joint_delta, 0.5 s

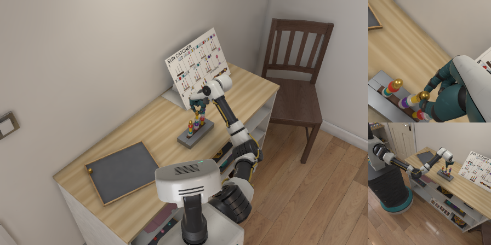R joints 44 59 81 67 -88 -19, 522 -559 964, 0 0 -100, 97 23 0, 4, tips 14 33 124, 16 59 125, 7 44 70, -9 40 63, -21 40 56. Torso joints 257. Base. Camera -227 303 2063, 48 -50 -72, -72 -70 0

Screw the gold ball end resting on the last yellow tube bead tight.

R500500501500500501503t490499499i509501500m500500500r500500500l500500500 B500500500
